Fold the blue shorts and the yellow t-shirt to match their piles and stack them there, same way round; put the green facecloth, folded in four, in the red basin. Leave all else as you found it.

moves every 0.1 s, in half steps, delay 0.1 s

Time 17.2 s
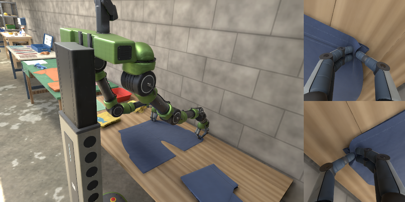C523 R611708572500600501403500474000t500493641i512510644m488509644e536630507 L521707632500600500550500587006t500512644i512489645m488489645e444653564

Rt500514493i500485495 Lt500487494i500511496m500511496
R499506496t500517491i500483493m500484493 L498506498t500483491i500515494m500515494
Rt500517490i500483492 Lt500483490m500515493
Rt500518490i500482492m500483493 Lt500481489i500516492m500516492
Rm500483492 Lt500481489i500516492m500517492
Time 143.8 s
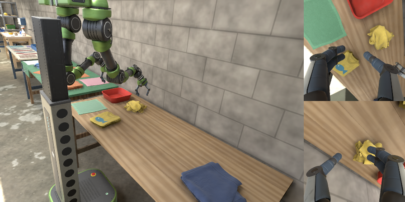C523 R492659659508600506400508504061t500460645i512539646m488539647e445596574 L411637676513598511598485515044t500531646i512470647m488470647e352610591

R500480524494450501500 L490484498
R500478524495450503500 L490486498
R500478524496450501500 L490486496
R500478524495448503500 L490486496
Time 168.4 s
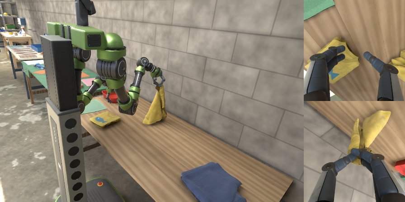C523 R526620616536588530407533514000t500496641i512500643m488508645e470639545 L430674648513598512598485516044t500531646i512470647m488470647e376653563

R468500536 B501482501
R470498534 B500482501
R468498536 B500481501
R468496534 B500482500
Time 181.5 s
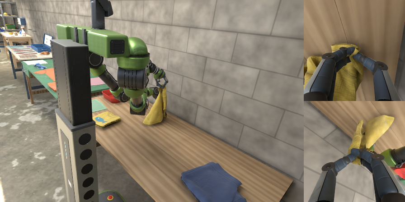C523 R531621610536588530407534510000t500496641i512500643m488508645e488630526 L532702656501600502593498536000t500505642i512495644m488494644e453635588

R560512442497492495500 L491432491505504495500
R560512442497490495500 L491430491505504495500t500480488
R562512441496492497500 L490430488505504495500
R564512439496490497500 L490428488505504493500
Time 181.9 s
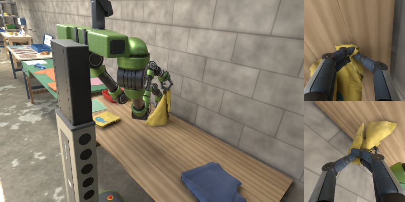C523 R540623603536588530407536505000t500496641i512500643m488508645e492635519 L531692655504600504594495535000t500506642i512495644m488495644e450638585

R568514438494490497500 L490426486507504493500
R570514438494490497500 L490424484507504491500
R572514438494490497500 L491422482509504491500
R574516439494490497500 L491422482509504491500
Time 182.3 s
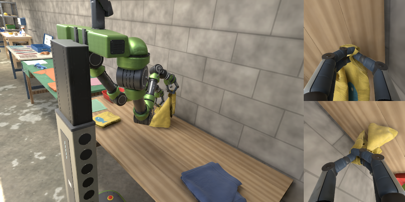C523 R551625593535589530407538499000t500496641i512500643m488508645e496639513 L529680653508599507594490532000t500505642i512495644m488495644e447640583

R574516439494490497500 L491422480510504489500
R574516439494490497500 L493422481510506489500
R574516439496490497500 L493426479510506489500
R574516441496490499500 L493426481510506489500
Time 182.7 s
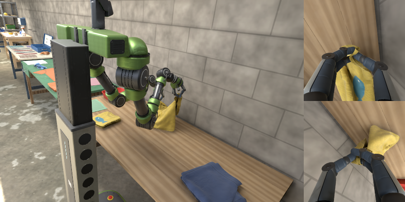C523 R563628584535589529408539492000t500496641i512500643m488508645e501642507 L528668651514598512594483529000t500505642i512495644m488495644e445642581

R572516442496490499500 L493428481510504489500
R569514444496492499500 L493432481510504489500
R567514446496492499500 L493436479509504491500
R565514449496492499500 L495438481509504491500
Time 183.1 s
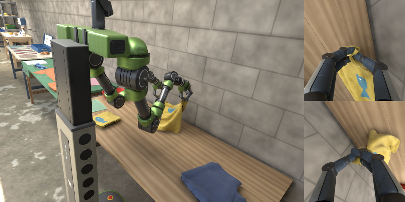C523 R574631575534590529409539487000t500496641i512500643m488508645e505643501 L528657648520597517594476526000t500505642i512495644m488495644e443643579

R562514451496494499500 L497440481509502491500
R562514453496494499500 L497442481507502491500
R558512454496494499500 L497446481507502491500
R555512458496494499500 L497450481507504493500
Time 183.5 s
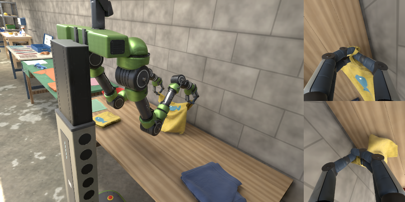C523 R583633569533590528409538483000t500496641i512500643m488508645e508644497 L527649646524595521593471523000t500505642i512495644m488495644e443644578

R549510461 L497456481507504493500
R544510466498498500500 L499460484507502493500
R537508473498498500500 L498468486
R530506476 L498472488505500495500
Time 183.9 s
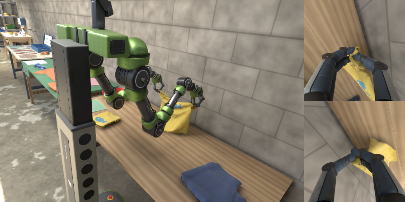C523 R592635562532591527410538479000t500496641i512500643m488508645e511644494 L527641643529593524592466520000t500505642i512495644m488495644e443644577

R523504481498498500500 L498480490
R516502486 L499484494
L499490496
hold
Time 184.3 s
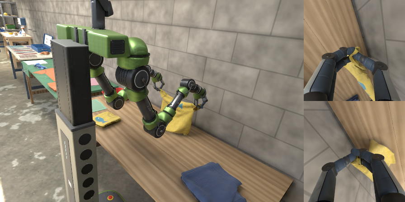C523 R597636559532591526410538478000t500496641i512500643m488508645e513644493 L527638642531591526591464519000t500505642i512495644m488495644e443644576

R501498496
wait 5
R498498500
L496498499
hold
R496498499
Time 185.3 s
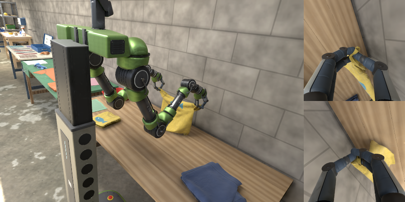C523 R597636559532591526410538478000t500496641i512500643m488508645e513644493 L527637642531591526591464519000t500505642i512495644m488495644e443644577

L498498500
hold
hold
hold
R498494498 L498492498
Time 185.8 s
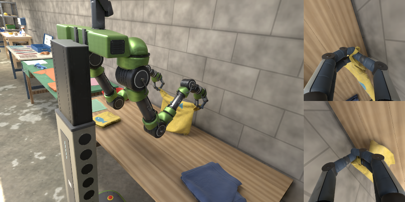C523 R597636559532591526410538478000t500496641i512500643m488508645e513644493 L527637642531591526591464519000t500505642i512495644m488495644e443644577

R498484498e504482503 L498482498e500484500
R500468498e504466503 L498466498e500468500
R500452498e504450503 L498452498e500452500
R498438498e505442505 L498438498e502444502
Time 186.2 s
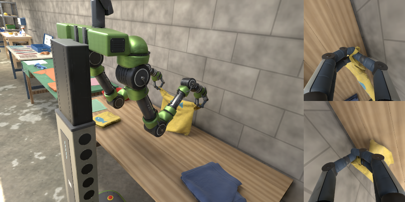C523 R597634559532591526410537478000t500496641i512500643m488508645e513642493 L527634642531591526591464519000t500505642i512495644m488495644e443643577

R498428498e507438507 L498428498e505438505
R498430498e507436505 L498430500e505438505
R498434500e505438505 L498434500e504438503
R498438498e504438503 L498438500e502440502
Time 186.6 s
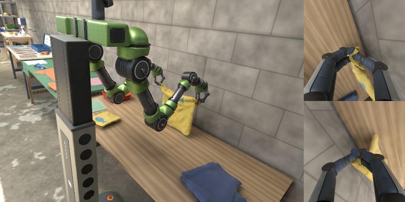C523 R597623559532591526410538478000t500496641i512500643m488508645e514633493 L527624642531591526591463519000t500505642i512495644m488495644e443634577

R498438498e504438503 L498438498e502440502
R498442498e502440500 L498440498e500442500
R498442498e502440500 L498440498e500442500
R498442498e502440500 L498442498e500442500
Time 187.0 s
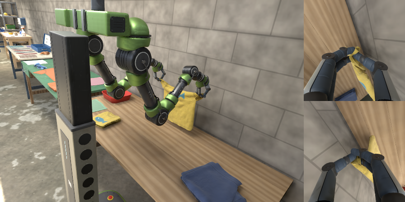C523 R597614559532591526410538478000t500496641i512500643m488508645e514624493 L527615642531591526591464519000t500505642i512495644m488495644e444625577

R498440498e502440502 L498440498e500442500
R498442498e502440502 L498442498e500442500
R498440498e502440502 L498440498e500442500
R496440497e504440503 L498440498e500440502
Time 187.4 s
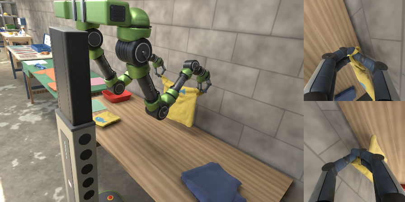C523 R597606559532591526410538478000t500496641i512500643m488508645e514615493 L527606642531591526591464519000t500505642i512495644m488495644e444616577

R496440497e504440503 L498440500e500440502
R496442497e502440502 L498440500e500442502
R498448498e500442500 L496446499e498444500
R498458498e498448498 L496458497e495450495
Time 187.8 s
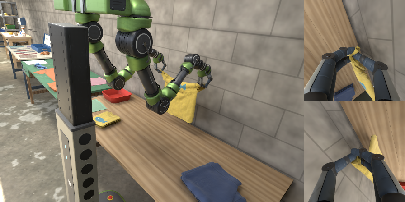C523 R597598559532591526410537478000t500496641i512500643m488508645e514607493 L527598642531591526591464519000t500505642i512495644m488495644e444607577

L498474498
R498486498
L498494498
hold
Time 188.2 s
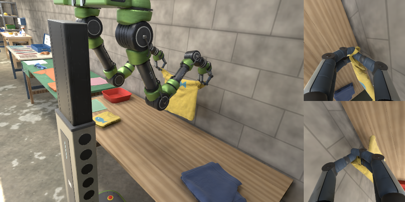C523 R597593559532591526410538478000t500496641i512500643m488508645e513601493 L527593642531591526591464519000t500505642i512495644m488495644e443601577

hold
hold
hold
hold
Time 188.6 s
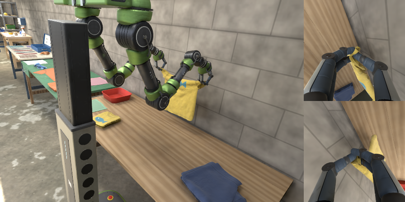C523 R597593559532591526410538478000t500496641i512500643m488508645e513600493 L527593642531591526591464519000t500505642i512495644m488495644e443601577

hold
hold
hold
hold
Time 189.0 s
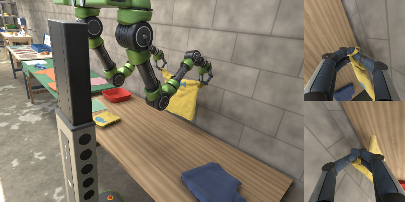C523 R597593559532591526410538478000t500496641i512500643m488508645e513600493 L527593642531591526591464519000t500505642i512495644m488495644e443601577

hold
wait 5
B500499501
B497493507
B493483519
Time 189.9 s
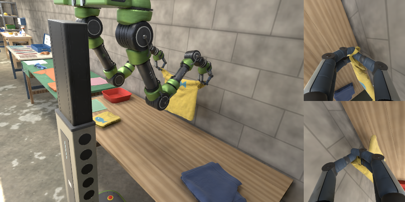C523 R597593559532591526410538478000t500496641i512500643m488508645e513600493 L527593642531591526591464520000t500505642i512495644m488495644e443601577

B488470533
R500496488 B485459545
B482450554
L504494488502502500500 B480443561
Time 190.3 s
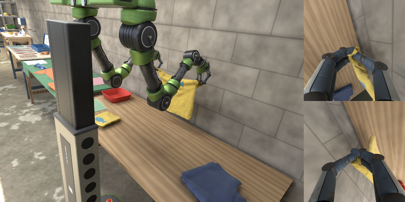C523 R594593563529591528412538470000t500496641i512500643m488508645e517600488 L517594640529591528589464527000t500505642i512495644m488495644e439601566

B478439566
B478437568
Li500516492 B478438568
B479441565
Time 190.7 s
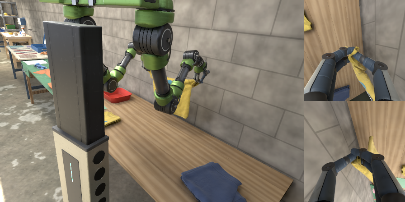C523 R589592566523591534419538455000t500496641i512500643m488508645e526600480 L499593627523591534583463542000t500505642i512495644m488495644e435601542

Lm500515492 B481446559
B484454550
B487464540
B490475528
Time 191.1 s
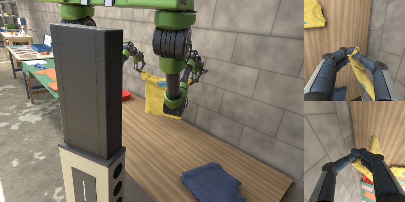C523 R583592570517591537428538441000t500496641i512500643m488508645e536600475 L484593614517591537574463556000t500505642i512495644m488495644e436601520

B495487515
hold
Rm500480490
hold
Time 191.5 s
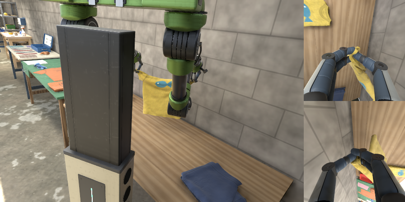C523 R581593571515591538432538437000t500496641i512500643m488508645e539600474 L480593610515591538571464560000t500505642i512495644m488495644e436601513

hold
hold
hold
hold
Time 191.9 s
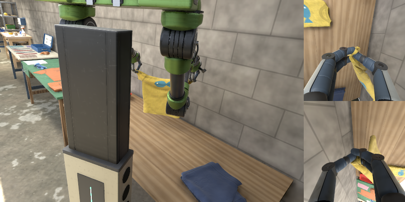C523 R580593572515591538432538437000t500496641i512500643m488508645e538600474 L479593611515591538571463560000t500505642i512495644m488495644e436601513

hold
hold
hold
hold
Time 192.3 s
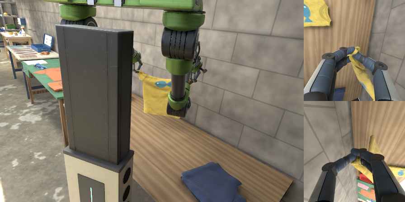C523 R580593572515591538432538437000t500496641i512500643m488508645e539600473 L479593611515591538571464560000t500505642i512495644m488495644e436601513

hold
hold
hold
hold
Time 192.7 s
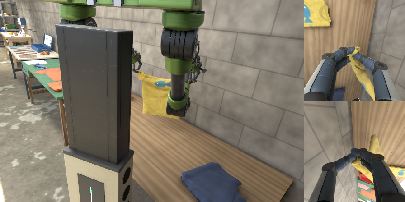C523 R580593572515591538432538437000t500496641i512500643m488508645e538600473 L479593611515591538571463560000t500505642i512495644m488495644e436601513

hold
hold
hold
hold
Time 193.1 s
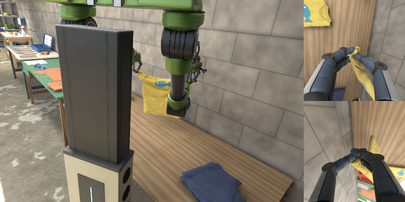C523 R580593572515591538432538437000t500496641i512500643m488508645e538600473 L479593611515591538571464560000t500505642i512495644m488495644e436601513

hold
hold
hold
hold
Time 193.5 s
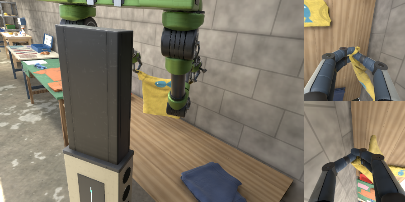C523 R580593572515591538432538437000t500496641i512500643m488508645e538600473 L479593611515591538571464560000t500505642i512495644m488495644e436601513

hold
R502500502 L502500502
R503502507 L503502507
R506506513 L504506515500502500500
R507510517500498500500 L507508519
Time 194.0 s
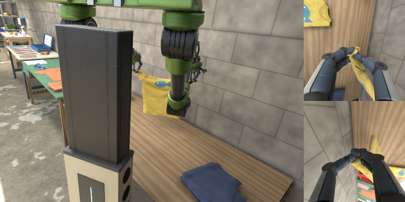C523 R580593572515591538432538437000t500496641i512500643m488508645e539600474 L479593611515591538571464560000t500505642i512495644m488495644e436600514

R511514522 L508512526502504502500
R512516526 L510514530502504502500
R513522530500498498500 L511520534502504502500
R515524533 L511524536502504502500
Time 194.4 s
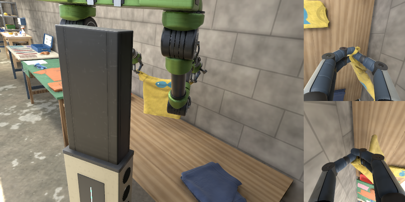C523 R582595576515591538432537437000t500496641i512500643m488508645e539599475 L481596616515591538573464558000t500505642i512495644m488495644e437599516

R517528537500498498500 L512528538502504502500
R517534537 L512532538502504502500
R517540537500496500500 L512538538502504500500
R515546535 L512544538502504500500
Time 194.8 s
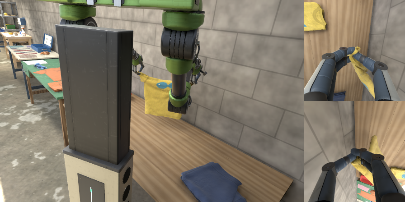C523 R585600582515591538433538436000t500496641i512500643m488508645e540598477 L483600622514591538574465557000t500505642i512495644m488495644e438598518

R513552532 L511550534
R512558528 L512556530
R510568524 L510566524500502500500
R509576520 L509574522
